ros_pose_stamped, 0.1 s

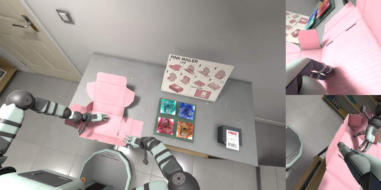R 331 -272 901, -9 -14 -99, 13 98 -15, 24, tips 47 87 62, 22 121 81, 4 127 89, -14 122 82. L 429 33 812, 1 -1 -100, -50 87 -2, 81, tips 12 10 103, 17 -87 105, 4 -92 104, -10 -90 102. Base. Camera 290 -317 1819, 38 10 -92, 25 -97 0
right_pose: {position: {x: 0.3305, y: -0.2725, z: 0.9012}, orientation: {x: -0.067, y: -0.994, z: 0.073, w: 0.040}}
right_gripper: {position: 0.0238}
right_thumb: {thumb_x: 0.0468, thumb_y: 0.0872, thumb_z: 0.0623}
right_index: {index_x: 0.0221, index_y: 0.1207, index_z: 0.0813}
right_middle: {middle_x: 0.0038, middle_y: 0.1266, middle_z: 0.0886}
right_ring: {ring_x: -0.0145, ring_y: 0.1221, ring_z: 0.0819}
left_pose: {position: {x: 0.4294, y: 0.0326, z: 0.8121}, orientation: {x: -0.257, y: 0.966, z: -0.008, w: 0.002}}
left_gripper: {position: 0.0806}
left_thumb: {thumb_x: 0.0120, thumb_y: 0.0098, thumb_z: 0.1030}
left_index: {index_x: 0.0172, index_y: -0.0870, index_z: 0.1049}
left_middle: {middle_x: 0.0036, middle_y: -0.0920, middle_z: 0.1036}
left_ring: {ring_x: -0.0103, ring_y: -0.0899, ring_z: 0.1025}
base: {forward: 0.0000, left: 0.0000, turn_left: 0.000}

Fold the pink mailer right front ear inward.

right_pose: {position: {x: 0.3071, y: -0.2982, z: 0.8704}, orientation: {x: -0.032, y: -0.997, z: 0.064, w: 0.036}}
right_thumb: {thumb_x: 0.0466, thumb_y: 0.0873, thumb_z: 0.0623}
right_index: {index_x: 0.0220, index_y: 0.1207, index_z: 0.0813}
right_middle: {middle_x: 0.0037, middle_y: 0.1291, middle_z: 0.0852}
right_ring: {ring_x: -0.0144, ring_y: 0.1221, ring_z: 0.0820}
left_pose: {position: {x: 0.4274, y: 0.0353, z: 0.8058}, orientation: {x: -0.256, y: 0.967, z: 0.000, w: -0.002}}
left_gripper: {position: 0.0805}
left_thumb: {thumb_x: 0.0132, thumb_y: 0.0097, thumb_z: 0.1031}
left_index: {index_x: 0.0181, index_y: -0.0891, index_z: 0.1039}
left_middle: {middle_x: 0.0038, middle_y: -0.0899, middle_z: 0.1047}
left_ring: {ring_x: -0.0103, ring_y: -0.0898, ring_z: 0.1025}
